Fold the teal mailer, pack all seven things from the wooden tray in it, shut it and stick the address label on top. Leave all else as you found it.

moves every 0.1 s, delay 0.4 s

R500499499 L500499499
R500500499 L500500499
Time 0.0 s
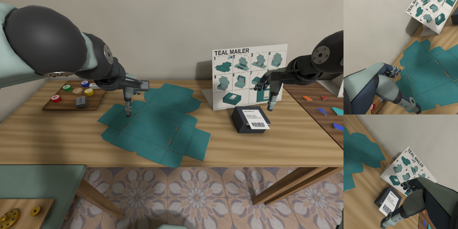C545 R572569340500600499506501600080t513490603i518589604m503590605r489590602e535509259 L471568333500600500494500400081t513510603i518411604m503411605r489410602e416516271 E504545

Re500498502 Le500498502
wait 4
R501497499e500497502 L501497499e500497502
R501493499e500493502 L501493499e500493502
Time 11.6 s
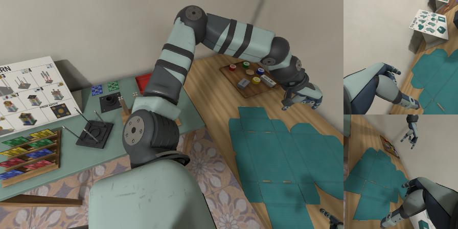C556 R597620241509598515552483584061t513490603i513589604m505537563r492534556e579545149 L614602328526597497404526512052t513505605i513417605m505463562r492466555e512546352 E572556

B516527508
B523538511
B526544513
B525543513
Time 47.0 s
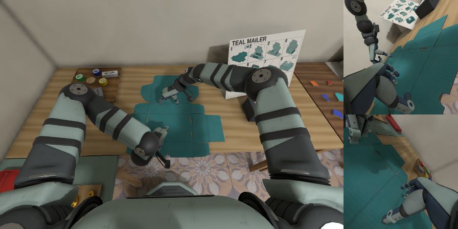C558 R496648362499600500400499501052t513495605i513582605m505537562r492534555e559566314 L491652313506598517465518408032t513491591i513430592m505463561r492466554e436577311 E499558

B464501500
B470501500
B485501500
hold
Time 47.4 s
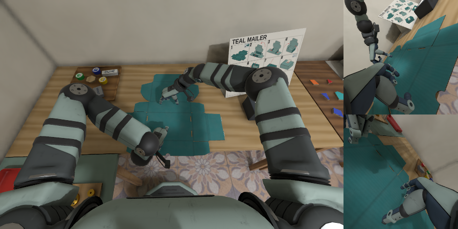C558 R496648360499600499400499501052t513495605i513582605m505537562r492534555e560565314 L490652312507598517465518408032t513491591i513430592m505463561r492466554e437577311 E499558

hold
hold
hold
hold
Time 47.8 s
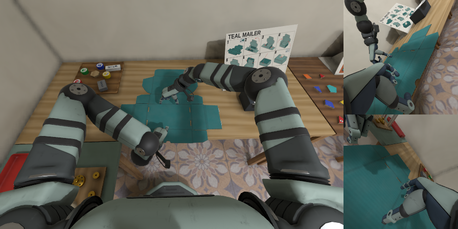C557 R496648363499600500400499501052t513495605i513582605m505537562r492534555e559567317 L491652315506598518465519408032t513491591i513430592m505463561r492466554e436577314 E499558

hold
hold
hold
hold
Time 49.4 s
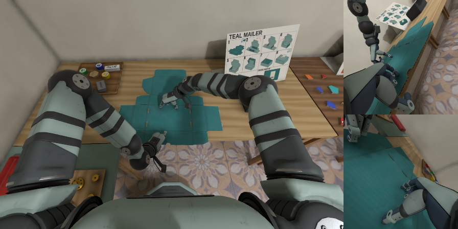C557 R494658362499600501400499505053t513494605i513582605m505537562r492534555e557573316 L488663315508597521462522410032t513491591i513430592m505463561r492466554e442564313 E499558

Le501499499
Rt498503500i499503499
L499500501
R503517498499501498500t498505500i499504499
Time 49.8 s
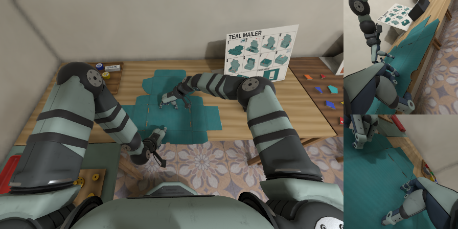C557 R494658363498600501400498504053t513493604i513581606m505537562r492534555e557574317 L488662320509597523462525411032t513491592i513430592m505463561r492466554e447560313 E499558

hold
R502517498
Ri499503499 L499498502
L499493504501500499500
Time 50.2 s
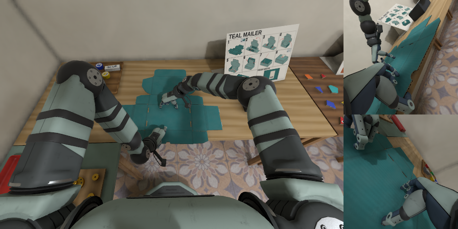C557 R494658363498600501400498504054t513493604i513582606m505537562r492534555e557574316 L488662320509597523462525411032t513491592i513430592m505463561r492466554e448560313 E499558

Rt498505501 L499487505503500498500
Ri499503499 L499482506506500498500
L499479509507500497500
L499477513506499497500t499499499
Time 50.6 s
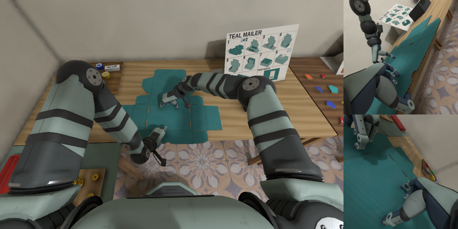C557 R495658363499600501400499505054t513494604i513583606m505537562r492534555e557574316 L488661321510597524462526411032t513491592i513430592m505463561r492466554e448558312 E499558

L499476518505499498500e507476491
Rt498506502i499503499 L498480524502500499500e495477492
Rt497507502 L499485528e486482494
Rt498508502 L497491531501500499500e492489496
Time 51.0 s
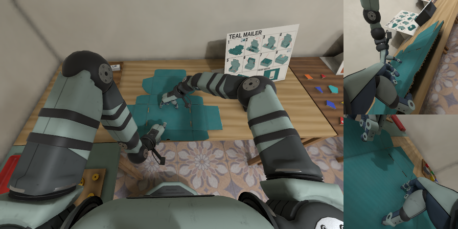C557 R494658363499600501400499505054t513493604i512584605m505537562r492534555e556574317 L488651325514593533464536414033t514492592i513430592m505463561r492466554e457550310 E499558

Rt498508501i500502499 L495497533e500495498
Rt499505501i501500500 L493505533497500502500
Rt500503501i501498501 L490513532492500504500
Ri501497501m500500499r500500499 L487519528491500504500
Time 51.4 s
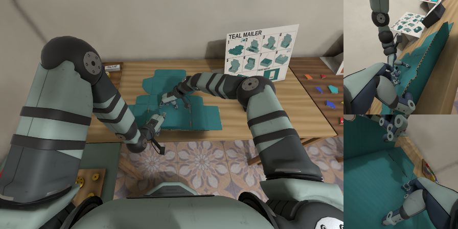C557 R494658363499600501400499505054t512493604i512584605m505537562r492534555e557574317 L488645334515593535464538415033t515492591i513430592m505463561r492466554e455542307 E499558

L488519523492500504500
L492513513495500502500i500501500
L494504503
L494495490
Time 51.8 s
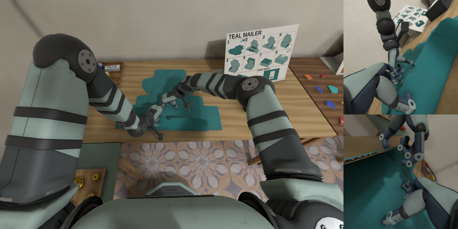C557 R494659363499600501400499505054t513493604i512584605m505537562r492534555e556574317 L484650346511596527463529412032t516491591i513430592m505463561r492466554e452543308 E499558

L495487478
L497488470t497498500
L496491468
L494486474499500501500t499500501i500499501
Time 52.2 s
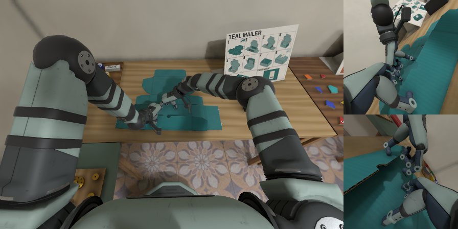C557 R494658363499600501400499505055t514493604i513584605m505537561r492533554e557574316 L482649344509597522463524410032t515491591i513431592m505463561r492466554e452541307 E499558

L489480480497502502500t500503503i500497503m500500501r500500501
L478481482494505503500t500504503i500496503
L467485483492508504500
L460490481492511504500
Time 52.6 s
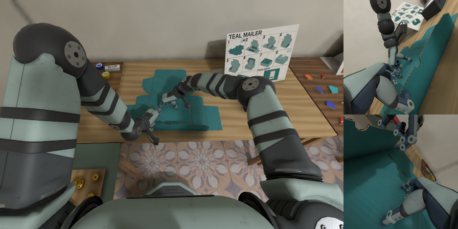C557 R494658363498600501400498505055t514493604i513583605m505537561r492533554e557574316 L480643331508597522462523410031t513490592i513431592m505463561r492466554e451535303 E499558

L458494480492512504500
L457496479492512505500
L461499478492513505500
L470505477492514504500
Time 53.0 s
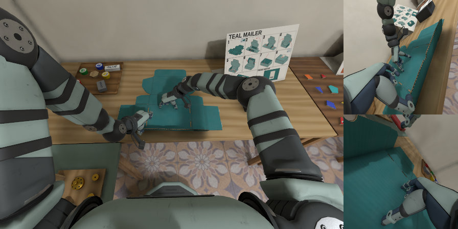C557 R494658363499600501400499505055t513493604i513584605m505537561r492533554e557574316 L467637324505599512452513413036t513494594i513427595m505463562r492466555e433526296 E499558

L480513480495513503500
L492526490500508500500
L500538500505502495500
L501544509509496492500
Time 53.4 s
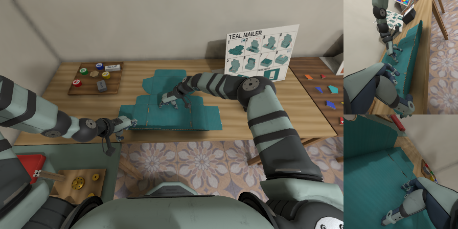C557 R494658363498600501400498505055t513493604i513583605m505537561r492533554e557574316 L451637313499600500435499424037t513494594i513427595m505463562r492466555e417523286 E499558

L498540512509493492500
L498523508505495495500
L500507503
hold
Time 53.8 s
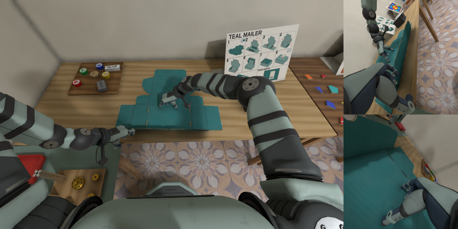C557 R494658363498600501400498505055t514492604i513583605m505537561r492533554e557574316 L449654312506600507433510426037t513494594i513427595m505463562r492466555e403543291 E499558

L501500500500500500500
hold
hold
Rt499506501i500496501 L495497515501500499500
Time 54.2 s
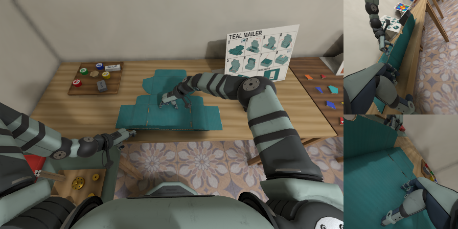C557 R494658363498600501400498505055t513492604i513583605m505537561r492533554e557574316 L449658314509599511435514425037t513494594i513427595m505463562r492466555e398553292 E499558

Rt499511502i500492502m501500498r500501499 L491495529502500498500
Rt499515502i500488502m501500497r500500497 L493495536502501499500
Rt500515502 L499497536501502499500
Ri501487501m500500497r500500498 L509497533500500500500
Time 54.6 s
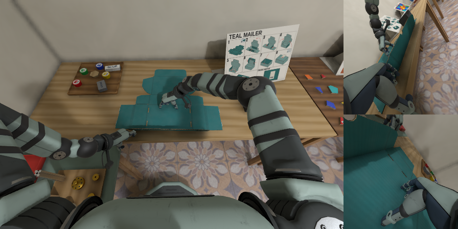C557 R494658363498600501400498505055t513492604i512583605m505537561r492534554e557574316 L447657318510599512436516425037t513494594i513427595m505463562r492466555e399552292 E499558

Rr500500498 L518497527500497500500
Ri501489501m500500497r500500498 L525494518499492501500
Rt499512502i500491502r500500498 L527492509498487502500
Rt499510502i500493502m500500498 L527492502497484502500
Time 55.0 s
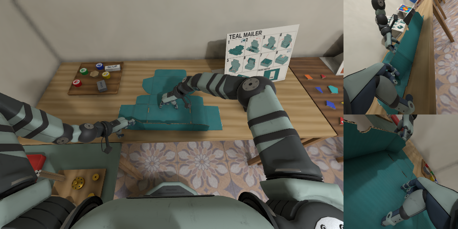C557 R494658363498600501400498505055t513492604i512583605m506537557r492534551e557574316 L449655332511598513435517426036t513494594i513428595m505463562r492466555e404549295 E499558

Rt499509501i500495501r499501499 L526494497496482502500
Rt499508502i500496501m500500501r499501501 L524495494497482502500
Ri500495501m500500502 L522496492498484502500t500499498i500501498
Ri500496501 L521498491498489501500t500495496i500505496
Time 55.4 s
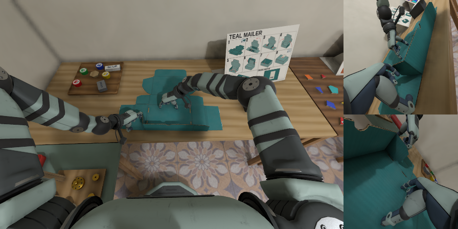C557 R494658363499600501400498505055t513492604i513583605m506537555r492534549e557574316 L459652335508599512448515416036t513494594i513428595m505463562r492466555e414545300 E499558

Ri500495501m500500502r500500501 L519500492499495500500t501492497i501508497
Rt499510501i500493501m500500501 L513501495500499500500t501490498i501509499
Rt499511502i500491502m500500499r500500499 L508502497500502500500t501489499i501510500
Rm500500498r500501498 L505502499500503500500t501494500i502511500
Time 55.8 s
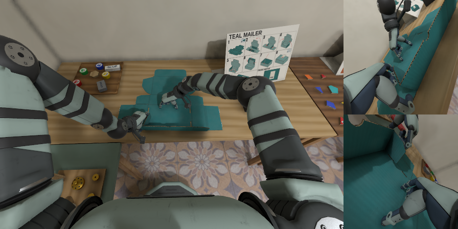C557 R494658363499600501400499505055t513493604i512583605m506537556r491535550e557574316 L468650332503599510469511406033t513492592i512430593m505463562r492466555e431540304 E499558

Rt499510502i500492502 L504502500501503500500t500504500i502512500
Rt500511502 L505503500501503500500t500503500i500500499
Rt500514502i501489501m500500499 L504503499500503500500t500498499i500498498m500500498r500500498
Rt500516502i501488501m500501498r500500499 L505502499500503499500t500497499i500498498m500500497
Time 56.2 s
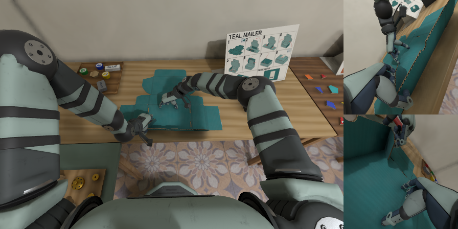C557 R494658363499600501400499505055t513493604i512583606m506537556r491535549e557574316 L473650330504599511467512406017t514482591i514443592m505463562r492466555e436540305 E499558

Ri501487502 L504502499500503499500t500499499i500501499r500500498
Rt499514502i500488502 L504502500500503500500t500498500i500503500m501500497r500500498
Rt499512502i500491502 L504502500500503500500r500500498
Rt499510502i500493502 L505502499501503500500t500497500m500500497r500500498
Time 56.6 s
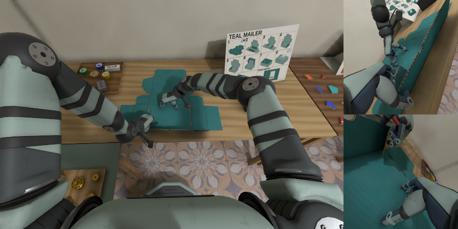C557 R494658363499600501400499505055t513493604i513583605m506538554r491536548e557574316 L475651329505599512463513408018t513483590i515443590m505463560r492466553e436541306 E499558

Ri500493501m500499501r500500501 L505502499501503500500t500497499i500502500r500499498
L505503500500503500500i500503500m500500499
Rt500515502i501489501 L504502500500503500500t500498500
Rt500516502i501489501r500500499 L503501500i500502500
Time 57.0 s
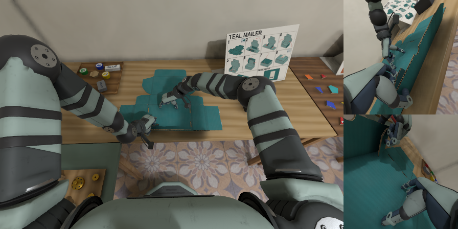C557 R494658363499600501400499505055t513493604i512583606m506538553r491536548e557574316 L477652329505599513459514410015t513481590i515445591m505463557r492466551e435543306 E499558

Rt500517502i501489501m500501499 Lt501498500i501502500
Lt501497499i501503499
hold
L500499501i500502500
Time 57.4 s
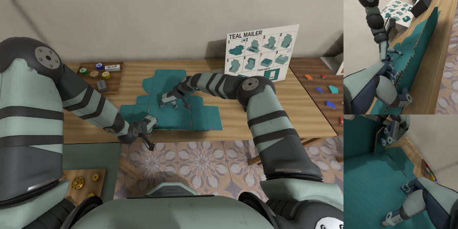C557 R494658363499600501400499505055t513492604i512581606m506537554r491536548e557574316 L478653329506599513456514411011t514479590i515448591m506463556r492465550e436544307 E499558

L498489501t500501500i500499500
L496478500
L495474499500501500500t499502500i500498500
Rt499516503i500491501 L495475502t499500500i499500500
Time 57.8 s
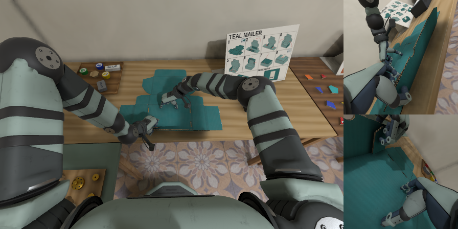C557 R494658363499600501400498505055t513491603i512581606m506538553r491536547e557574316 L478652328506599513456514411008t514477590i516450591m506463556r492465550e436543307 E499558

R504514497t499513503i500493501m500499501r500500501 L494480513500505500500t500501500i500499500
R504512497t499506502i501500500m500500505r500499504 L493486525500510499500t500503500i499494500m500500503r500501502
R504509498t500502501i501504499m500498507r500499504 L492492536500514499500t499507500i499490500m500500504r500501504
R503505498t500501500i501505499m500499507r500499505 L490495542500517499500t497509501i498489501m500500505r500501504
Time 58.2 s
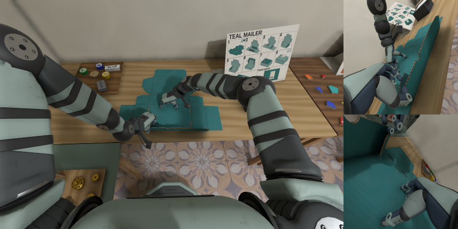C557 R494658363499600501400499505055t513492604i512581606m506538553r491536547e557574316 L476641329506599513454514412011t514479590i515448591m506463556r492465550e433533301 E499558

R503502497r500499505 L491495543501518499500t498509501i498490501r500500503
R502498497i500503499 L491495542501518499500t499505500
R501495497i500502499 L491495541501518499500t501501500m500500501r500500501
R500493498 L491495541501517499500
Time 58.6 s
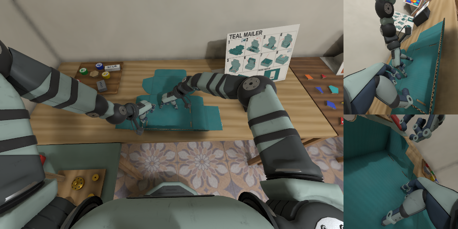C558 R495658362499600501400499505054t513493604i512583606m506536560r491534552e558573315 L473637342509599511439515422022t513485590i514439591m506463560r492466553e424533297 E499558

R500491499i500501499 L491495542501517499500
R501491499 L491496542501517499500
R505493498500502500500 L488499538501516499500
R511495498500505500500i500503499 L484503530501513500500
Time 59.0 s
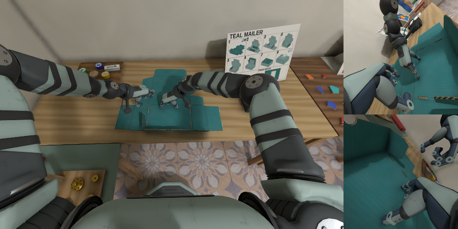C558 R495657361500600500400500505054t513494604i513583606m506536562r491534555e558571314 L469635361513599509420516442029t513489591i513433592m506463562r492466555e422541300 E499558

R523498499500510500500 L478511516
R532501498500515500500 L474518504500501500500
R533505497500516500500 L475522499
R527509498500513500500 L478526499501500500500
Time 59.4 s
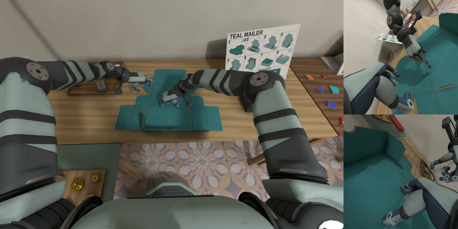C558 R498654360500600500401500511053t513494604i513582606m506536562r491534555e562568314 L462636378516598506408517464029t513489591i513433592m506463562r492466555e423558306 E499558

R516516499500507500500 L484533499
R506521499500502500500e501519501 L492536499
R501515499 L497524499
Rt499502501i500505499
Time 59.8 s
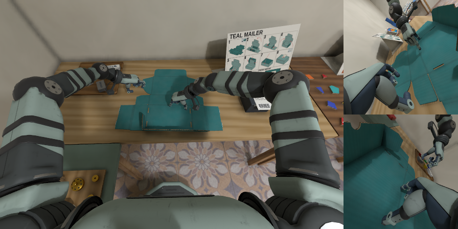C558 R511657361500600500405500531053t513494604i513582606m506536562r491534555e573567312 L451647379516598506408517464029t513489591i513433592m506463562r492466555e419571307 E499558

hold
Rt499503501i500506498
R502514498i500506498 L501503500
R502516498i500506498 L503514500
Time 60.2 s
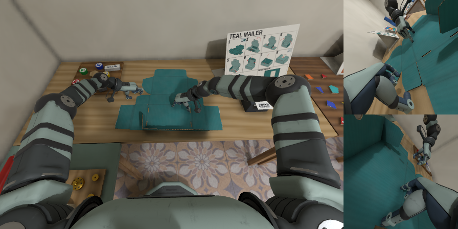C557 R511658362499600501405498532054t513492604i513582606m506536562r491534555e575570313 L450654380516598507408518464029t513489591i513433592m506463562r492466555e420582307 E499558

R502518498i500506498 L505523500
Ri500504499 L508517500
Rt498506501 L511506501
L513503500
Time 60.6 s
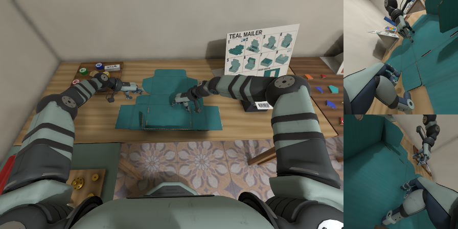C557 R510658362499600501405499532058t514491604i513586605m506536562r491534555e574570313 L451659379516598506408518464029t513489591i513433592m506463562r492466555e421585307 E499558

Rt499504501i500499500 L513503499
Rt499508502i500493502m500500499r500500499 L508503500
Ri500492502m500500497r500500497 Lt501499499
Rt499508502i500494502 Lt501498499
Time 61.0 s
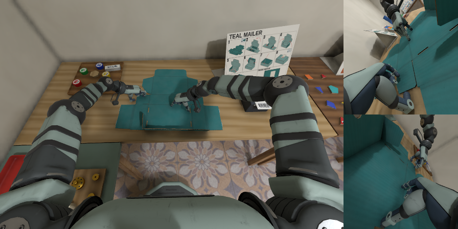C557 R511658363500600501405499532059t513490603i512587604m506536562r491534555e574571314 L454661380516598507408517464029t512489591i513433592m506463562r492466555e424588308 E499558

Rt500507502i501496501m500500498 Lt502497499
Rt500506502i501497501r500501499
L506500499t503497499
Rt499505502i500499501m500500501r500500501 L506497499
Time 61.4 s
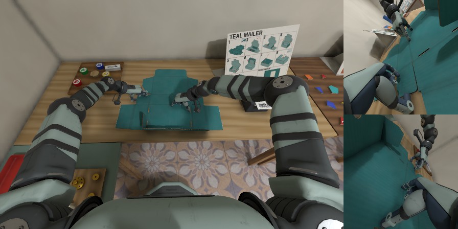C557 R511658363499600501405499532059t513489603i512585605m506536559r491534553e574571314 L455660380515599507408517464030t511491591i513433592m506463562r492466555e425587309 E499558

Rt499509503i500495502 L506493500501500496500
Rt499514503i500490502m500500499r500500499 L507489500502500493500t504497499
Rt499516504i500488503m500500497r500500498 L508487499504500489500t504496498
Rr500500498 L509486499506500485500
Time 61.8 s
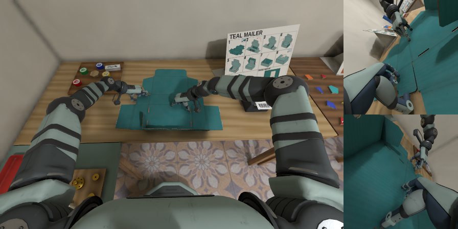C557 R511658363499600501405498532059t514489603i513585605m506536559r491534552e575571313 L455660380515599507408517464030t511490591i513433592m506463562r492466555e424586308 E499558

Ri501489502m500500497r500500498 L510486499506501483500t505496498
Rr500500498 L511486499506501482500t505496498
L513487498506500482500
Rm500500498r500501498 L516487498506500483500
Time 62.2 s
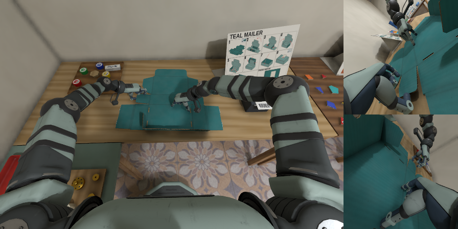C557 R511658363499600502405498532057t513490603i512583606m506536557r491534551e575571313 L456654380533593514413536466030t511490591i513433592m506463562r492466555e420588306 E499558

Rt500513503i501490502 L522487498505500485500
Rt500512503i501491502m500501498r500501498 L529487498504500488500
Rt500511503 L535492498502501493500t503503501
Ri501492502r500501499 L537499498500501498500t502505501
